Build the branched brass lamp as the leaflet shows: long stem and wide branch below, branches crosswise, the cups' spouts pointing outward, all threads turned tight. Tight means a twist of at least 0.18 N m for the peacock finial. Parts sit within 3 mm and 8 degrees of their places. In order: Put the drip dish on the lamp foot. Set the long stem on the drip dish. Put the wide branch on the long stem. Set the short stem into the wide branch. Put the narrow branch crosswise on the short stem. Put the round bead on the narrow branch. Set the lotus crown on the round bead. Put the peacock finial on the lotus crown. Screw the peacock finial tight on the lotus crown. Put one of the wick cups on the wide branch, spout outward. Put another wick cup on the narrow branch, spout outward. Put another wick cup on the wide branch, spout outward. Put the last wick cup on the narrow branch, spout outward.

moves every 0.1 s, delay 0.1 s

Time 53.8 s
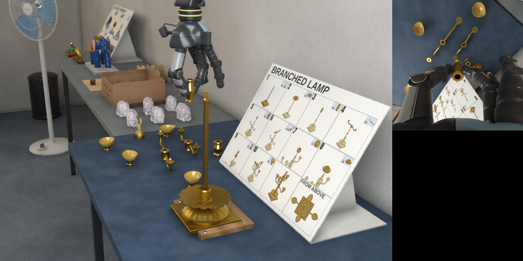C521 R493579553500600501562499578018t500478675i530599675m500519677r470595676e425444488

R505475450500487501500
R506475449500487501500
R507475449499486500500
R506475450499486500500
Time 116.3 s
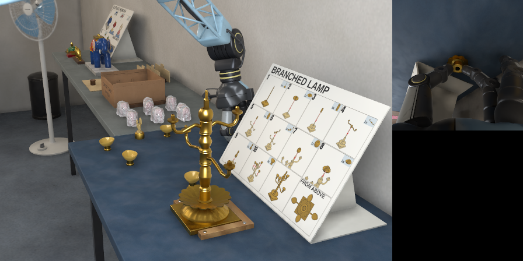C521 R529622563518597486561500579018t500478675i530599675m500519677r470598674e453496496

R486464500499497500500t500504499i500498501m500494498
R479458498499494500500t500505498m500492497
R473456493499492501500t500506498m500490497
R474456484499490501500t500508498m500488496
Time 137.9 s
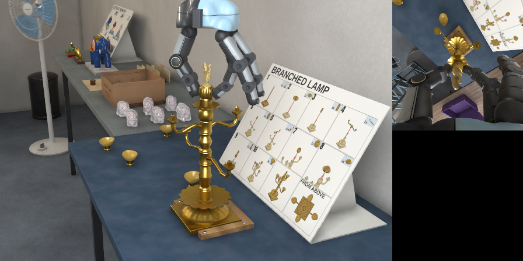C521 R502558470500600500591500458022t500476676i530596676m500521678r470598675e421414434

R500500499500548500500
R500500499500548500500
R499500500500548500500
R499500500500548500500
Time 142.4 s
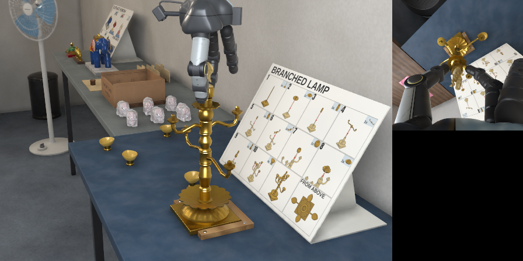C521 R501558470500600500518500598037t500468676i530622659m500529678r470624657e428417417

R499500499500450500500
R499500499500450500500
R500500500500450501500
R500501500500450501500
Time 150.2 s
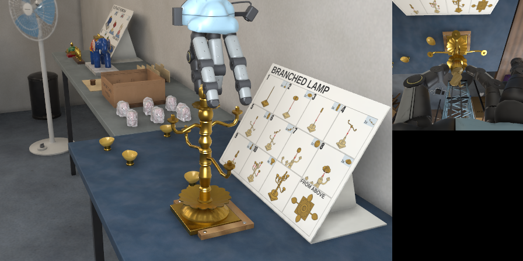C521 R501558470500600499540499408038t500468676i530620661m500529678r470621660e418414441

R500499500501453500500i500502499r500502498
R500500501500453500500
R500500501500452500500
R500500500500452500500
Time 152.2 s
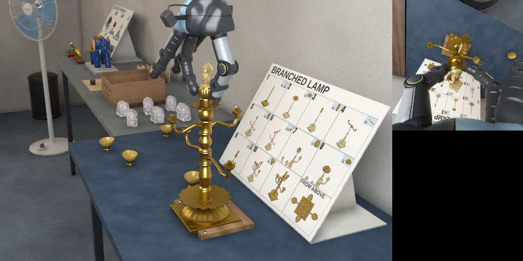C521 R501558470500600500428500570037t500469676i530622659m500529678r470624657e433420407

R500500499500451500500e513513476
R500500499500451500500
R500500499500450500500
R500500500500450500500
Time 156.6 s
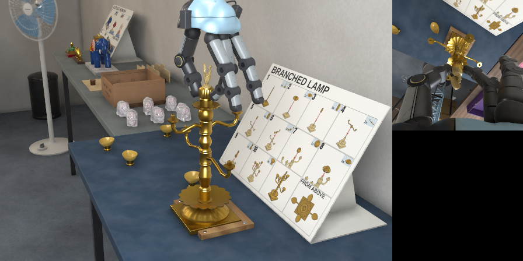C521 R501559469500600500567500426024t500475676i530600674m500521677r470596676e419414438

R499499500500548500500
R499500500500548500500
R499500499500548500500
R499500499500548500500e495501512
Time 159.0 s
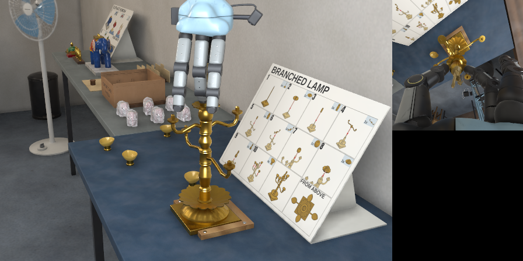C521 R501559469501600500488500401034t500468676i530600674m500525677r470596676e416414445

R500499501500452500500t500501500i500516489r500520487
R500499501500452500500i500513490r500514490
R501500500500452500500i500510492m500501500r500510492
R501500500501452500500
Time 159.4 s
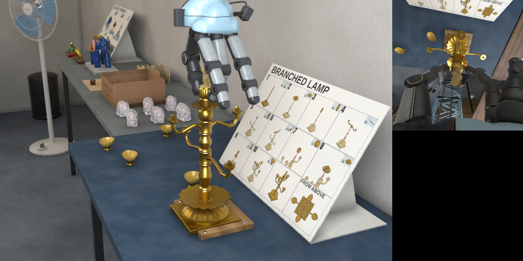C521 R501559470500600499555499416036t500469676i530617663m500528677r470618663e419414439

R500500500501452500500r500504496
R500499500500452500500i500502498
R500500500500452500500
R500500501500452501500i500501499
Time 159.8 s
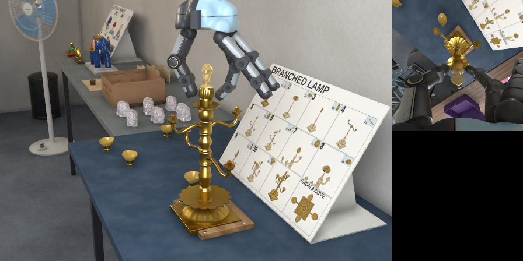C521 R501559470501600500596499471036t500469676i530624658m500528678r470624658e421414433

R500500501500453501500
R500500501500453500500e508503483
R500500500500452500500
R499500499500452500500
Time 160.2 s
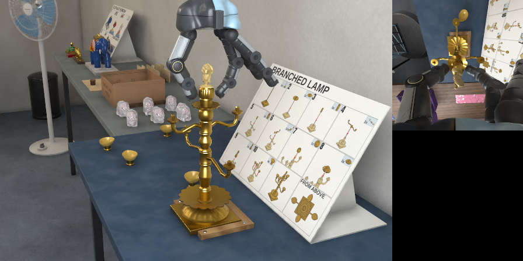C521 R501559470500600500592500538036t500469676i530625657m500528678r470624657e424415427

R500500500500451500500
R499500501500450500500
R499500500500450501500
R499500500500451501500
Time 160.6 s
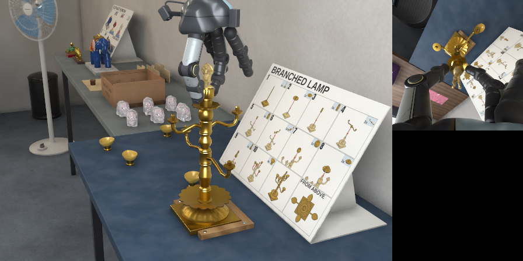C521 R501559470501600500545500589036t500469676i530625657m500528678r470624657e426416420

R500500500500450500500
R500500500500450500500
R499500499500450500500e510507478
R500500499500450500500
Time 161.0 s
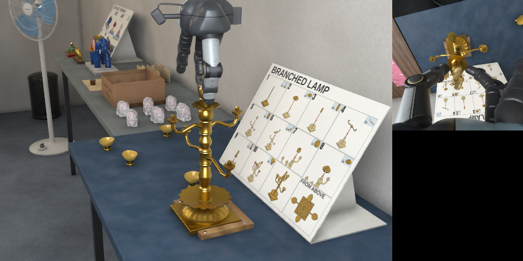C521 R501559470500600500475500597036t500469676i530625657m500528678r470624657e430418413

R500501499500450500500
R499500500500450500500
R499500500500450500500
R500500499500450500500
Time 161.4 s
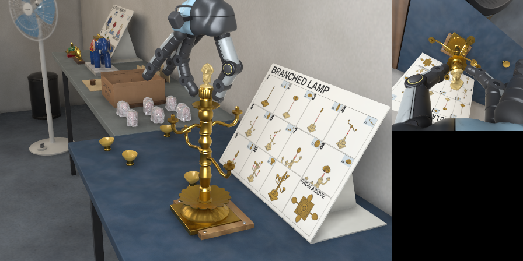C521 R501559470500600500417501556036t500469676i530625657m500528678r470624657e434421405

R500500499500451501500
R500500500500451501500
R500500500500450500500
R500500499500451500500e513517475
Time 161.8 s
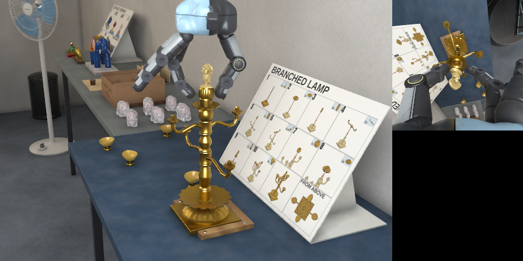C521 R501558470500600500401500487036t500469676i530625657m500528678r470624657e439426396

R500501500500459500500
R501501500500469500500
R500500500500482500500
hold
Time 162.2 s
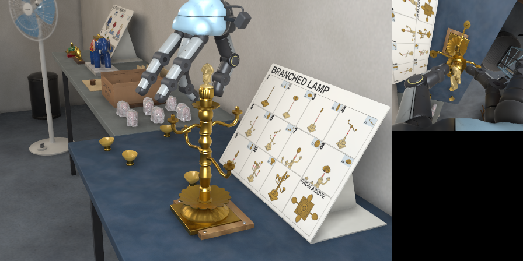C521 R501559469500600500425500433036t500469676i530625657m500528678r470624657e443432387

hold
hold
hold
R500500500500502500500t500504500m500498501
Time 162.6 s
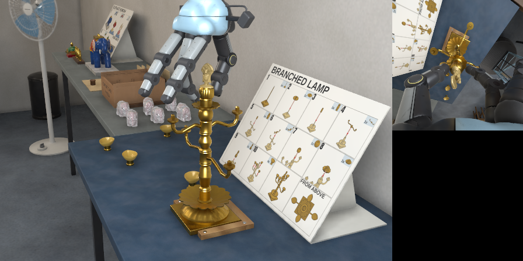C521 R501559469500600500429500429036t500469676i530625657m500528678r470624657e444432386

R500500500500504500500t500506500m500496501
R500500501500513500500m500496500
R499500501500524500500t500502500m500494500
R499500500500536500500t500502499m500498499
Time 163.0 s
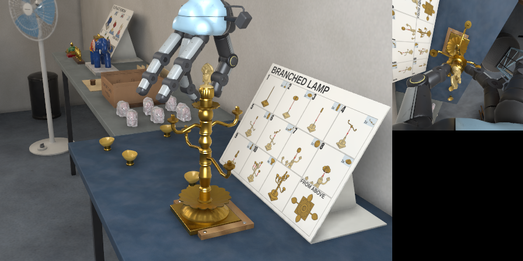C521 R501559470500600500421500439029t500473676i530625657m500525678r470624657e443432388

R499500500500544500500t500505498i500498502m500495498r500498502
R500500499500549500500t500509497i500493506m500490496r500495504
R499499500500551500500t500512496i500493506m500486495r500493506
R499499500500551500500i500492506m500488496r500492506
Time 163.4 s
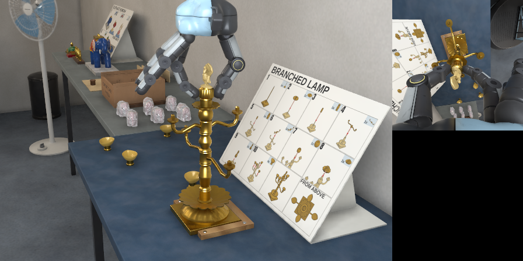C521 R501559470500600500400500497024t500474676i530621660m500520677r470621660e439426396

R499499500500550500500i500492506m500488496r500492506
R499499499500550500500i500492506r500492506e490490519
R499499499500551500500i500492505r500492505
R499499499500551500500i500492505r500492505
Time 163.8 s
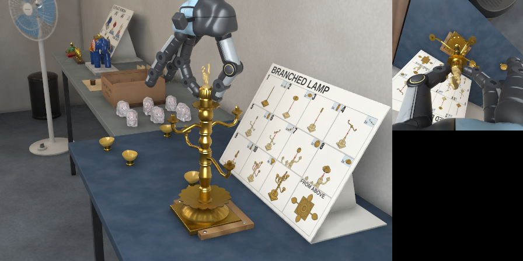C521 R501559470500600500423500564023t500474676i530611667m500520677r470612667e434421405

R499499499500550500500i500492505r500492505
R499499499500550500500i500492505r500492505
R498499499500551500500i500492504r500492504
R498499500500551500500r500492504
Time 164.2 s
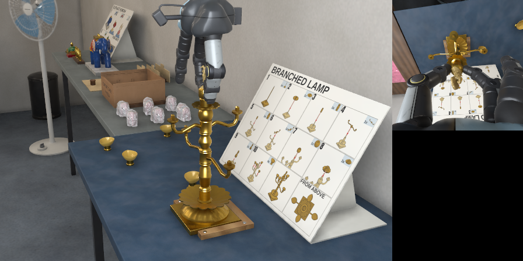C521 R501559470501600500485500599023t500475675i530602673m500521677r470602673e430418413

R499499500500550501500
R499499500500550501500i500497501
R498499500499550500500
R498499500499550500500
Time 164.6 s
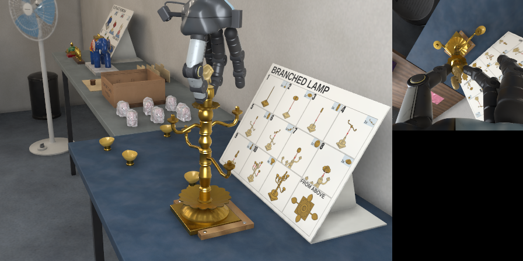C521 R502559470500600500554500584023t500475675i530596676m500521677r470595676e427416421

R498499500500549500500e494498513
R498499500500548500500
R498499500500548500500
R499499500500549500500
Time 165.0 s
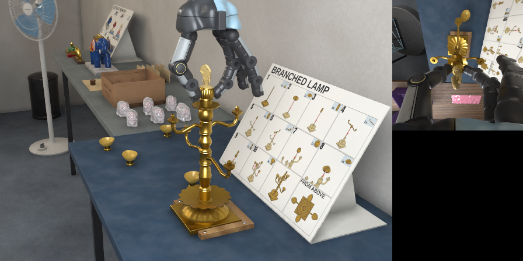C521 R501559470501600500596499529023t500476675i530595676m500522677r470595676e424415427

R499499500500549500500t500509497m500485495r500499500
R499499500500548500500
R499499500500548500500
R499499500500548500500
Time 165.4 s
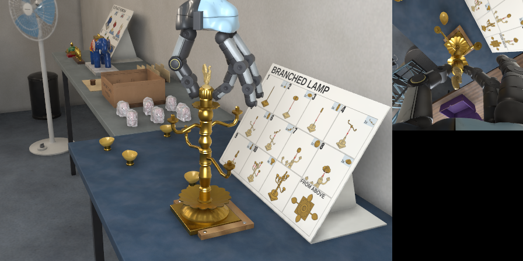C521 R501559470501600500592499461023t500476675i530595676m500521677r470594676e421414433

R499499500500548500500
R499499499500548500500
R499499499500548500500
R499499499500548500500
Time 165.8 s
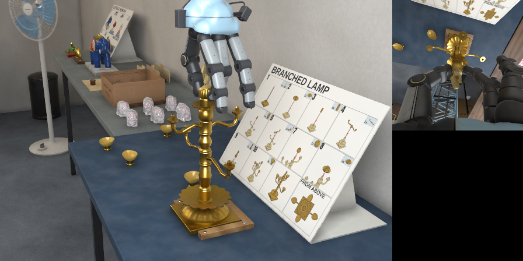C521 R501559470500600500546500411022t500475676i530595676m500521677r470594676e418414440

R499499499500548500500
R499499499500548500500e495500511
R499499500500548500500
R499499500500548500500
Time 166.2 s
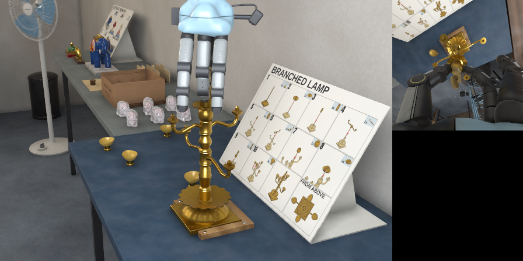C521 R501559470500600500478500402022t500475676i530595676m500520677r470594676e416414445

R499499500500548500500
R499499500500547500500
R499499499500541500500
R499499499500533500500
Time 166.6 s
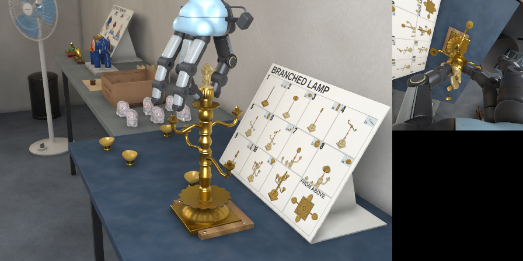C521 R501559470500600500422500438022t500474676i530595676m500520677r470594676e414415451

R499499499500519500500
hold
hold
Rt500509497m500490496
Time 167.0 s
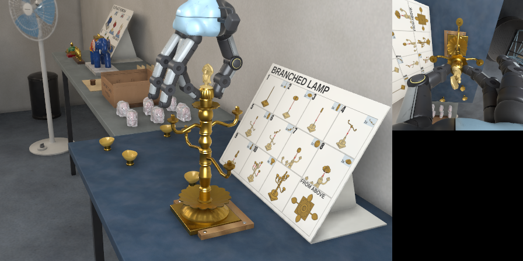C521 R501559470500600500409500458022t500474676i530595676m500520677r470594676e413416455

R499499499500495500500t500503499m500496499
R499499499500486500500t500499500m500501500
R499499499500476500500
R500499499500464500500m500501500
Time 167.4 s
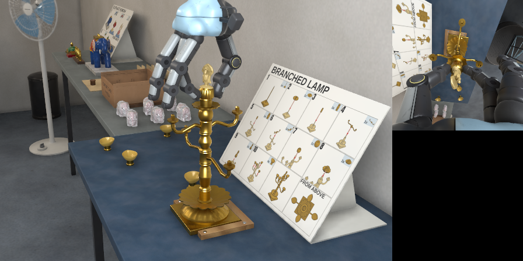C521 R501559470500600500415500447025t500472676i530595676m500521677r470594676e413415454

R500499499500455500500t500499500m500501500
R500500499500451500500t500498500i500502499m500504500r500502499
R500500500500451500500t500496499m500505500
R500500500500451500500t500496499e507498481
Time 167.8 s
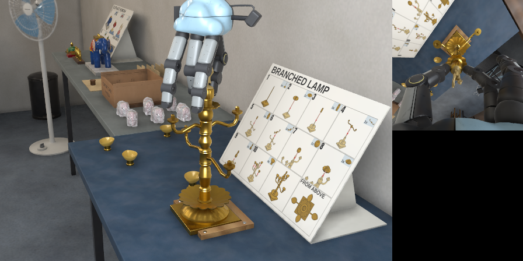C521 R501559469500600500463500407029t500470676i530596676m500523677r470595676e415414448

R501500500500450500500t500498500i500511494m500504501r500512494
R501499499500450500500i500519489r500520489
R501499500500451500500t500501500i500520488r500520488
R500499501500451500500t500501500i500516489m500502500r500516489
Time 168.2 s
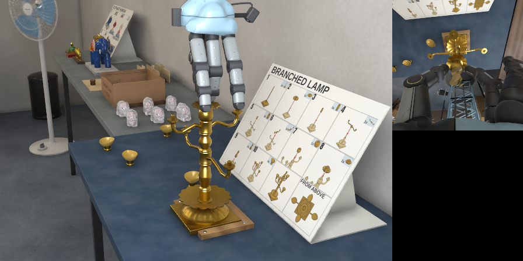C521 R501559469500600499533499406036t500468676i530610668m500527678r470610668e418414442

R500500500501450500500i500510492r500510492
R501500500501450500500i500506495r500506495
R501500500500451500500r500502498
R500500501500451500500r500504496
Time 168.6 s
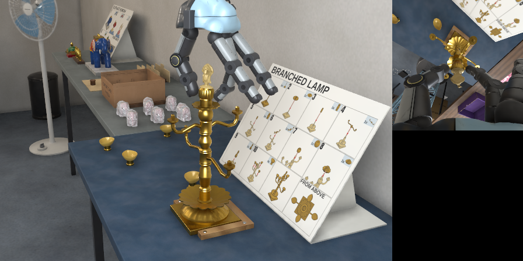C521 R501559469501600500587499451037t500468676i530624658m500529678r470622660e420414436

R499500501500451501500i500501499
R500500500500451501500
R500500500500451500500r500503497
R500500500500450500500e507502482
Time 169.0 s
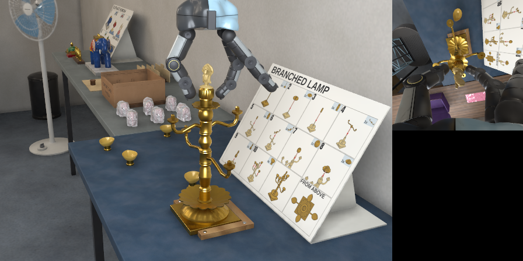C521 R501559470500600500598500520037t500469676i530625657m500529678r470622660e422414430

R499500500500450500500
R500500500500451500500
R499500501500451500500r500503497
R499500501500451500500
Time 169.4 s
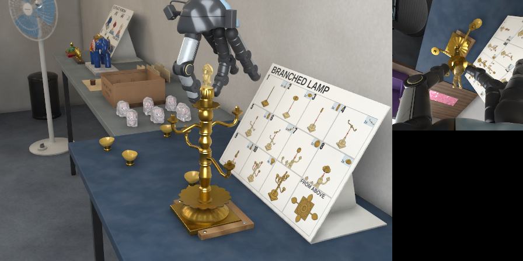C521 R501559470501600500561500579037t500469676i530625657m500529678r470621660e425415423

R500500500500451501500
R500500499500451501500r500503497
R500500500500450500500
R499500500500450500500r500503497e509506479
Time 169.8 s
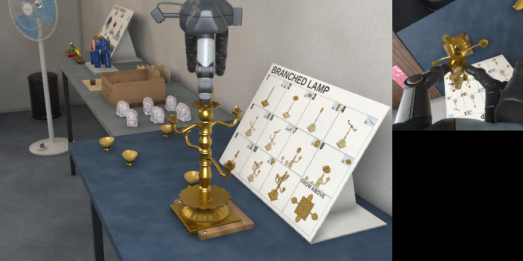C521 R501559470500600500494500600037t500469676i530625657m500529678r470619662e428417416

R499500500500451500500r500503497
R500500499500451500500r500503497
R499500500500451500500r500503497
R499500500500451500500
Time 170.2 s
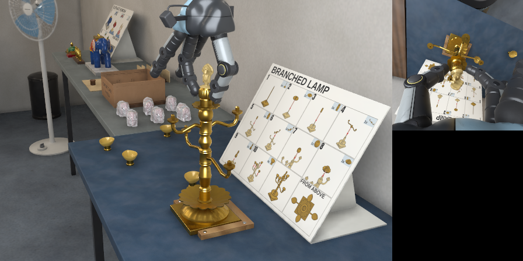C521 R501559470500600500430500571037t500469676i530625657m500529678r470617664e432419408

R499500499500451500500
R500500499500450500500
R500500500500452500500r500506495e514514475
R500501500500459501500
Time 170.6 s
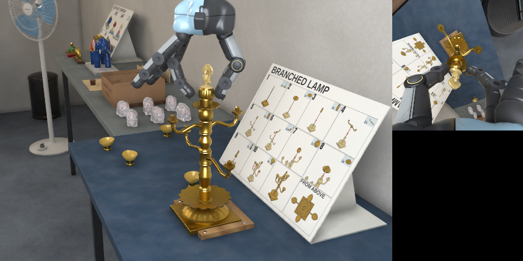C521 R500558470501600500400501508037t500469676i530625657m500529678r470616665e436423400

R500501499500469501500
R500500500500483500500r500505496
R500499501500494500500r500505496
R500500500r500505496
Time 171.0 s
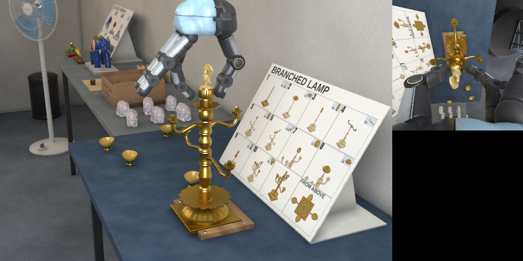C521 R500559470500600500404500470037t500469676i530625657m500529678r470620661e440427393

Rr500504496
hold
Rr500503497
hold
Rr500505496
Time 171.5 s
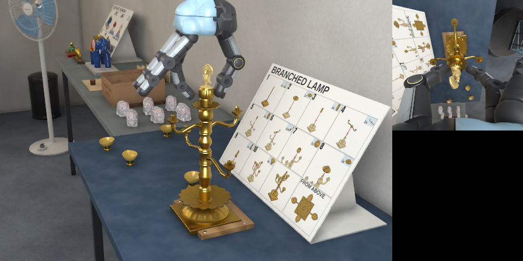C521 R500559470500600500404500471037t500469676i530625657m500529678r470621660e440428393

Rt500502500m500499500r500503497
R500499500500501500500t500505500m500495500
R500500500500504500500t500508500m500492500
R500500500500513500500t500501500m500494500
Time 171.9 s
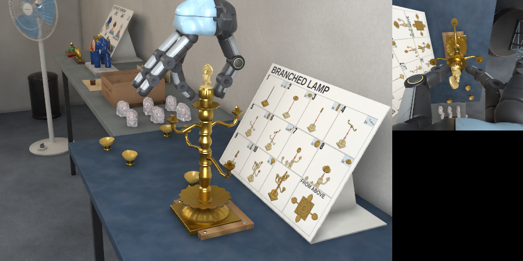C521 R501559470500600500404500471035t500470676i530625657m500528678r470624657e440428393

R499500500500524500500t500504498i500498502m500495498r500498502
R499500500500537500500t500510496i500493506m500487494r500493506
R499500501500546500500t500518493i500493506m500478490r500493506
R500499501500550500500t500518493i500492506m500479490r500492506
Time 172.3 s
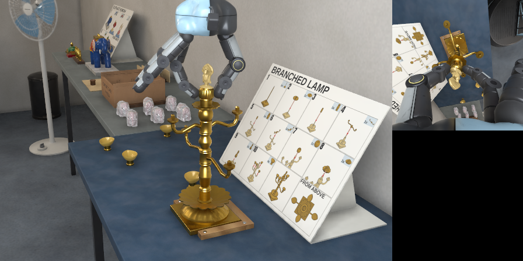C521 R501559470500600500400500503024t500472675i530623659m500519676r470622659e438425397

R499499500500550499500t500520493i500492506m500477490r500492506
R499499500500550500500i500492506m500477491r500492506
R499499500500550500500i500492505r500492505
R500499500500550500500i500492505r500492505
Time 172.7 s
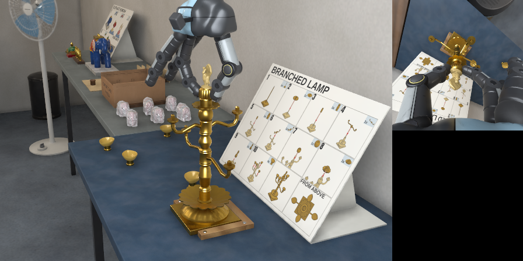C521 R501559470500600500426500567021t500474675i530613666m500518675r470613667e433420407

R499499500500550500500i500492505r500492505
R499499500500550500500i500492505m500476490r500492505
R499499500500550500500i500493504r500492504
R499499500499550500500e492496516
